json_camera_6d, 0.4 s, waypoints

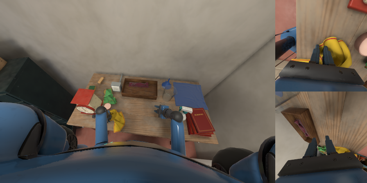R 157 144 769, -36 -5 93, -10 99 2, 30. L -270 269 862, 0 56 83, 8 -83 55, 16. Base. Camera 879, 0 -56 -83
{"right": {"position": [0.157, 0.144, 0.769], "rotation": [0.926, 0.086, 0.367, -0.100, 0.995, 0.019], "gripper": 0.030}, "left": {"position": [-0.270, 0.269, 0.862], "rotation": [-0.997, -0.067, 0.043, 0.079, -0.829, 0.554], "gripper": 0.016}, "base": [0.000, 0.000, 0.000]}

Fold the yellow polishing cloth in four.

{"right": {"position": [0.156, 0.144, 0.770], "rotation": [0.926, 0.086, 0.367, -0.100, 0.995, 0.019], "gripper": 0.030}, "left": {"position": [-0.269, 0.270, 0.864], "rotation": [-0.997, -0.070, 0.045, 0.083, -0.825, 0.560], "gripper": 0.011}, "base": [0.000, 0.000, 0.000]}
